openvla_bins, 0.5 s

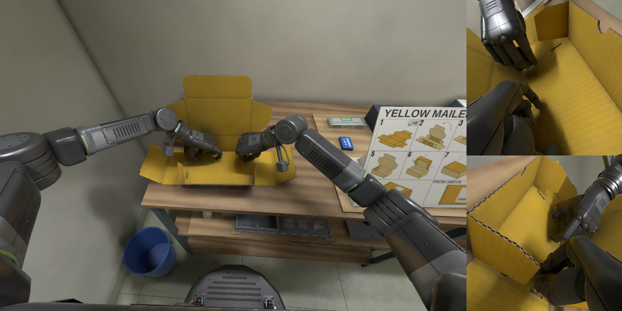R 50 11 698, 0 40 92, -100 -8 3, 0, tips 16 41 124, 22 55 126, 4 52 125, -13 50 121, -28 53 109. L -98 17 717, 2 61 79, -99 10 -5, 38, tips 15 -11 114, 15 -84 116, 6 -44 74, -10 -40 66, -21 -39 60. Base. Head 2 50. Camera 1401, 0 -62 -79

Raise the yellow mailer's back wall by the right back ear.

128 135 135 128 128 128 0 128 128 128 128 128 128 128 128 128 128 128 128 129 127 128 128 128 127 128 128 128 105 128 128 128 128 128 128 128 128 128 128 128 128 128 128 128 128 128 128 128 128
